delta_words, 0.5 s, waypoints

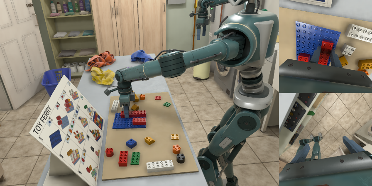R 404 394 1536, 0 100 0, 52 0 85, 110. L -96 611 942, 0 100 1, 3 -1 100, 31. Base. Camera 644, -3 47 88, 100 5 0

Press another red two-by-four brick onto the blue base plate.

R right 0 L up 1 near 2 open 14 B500500500
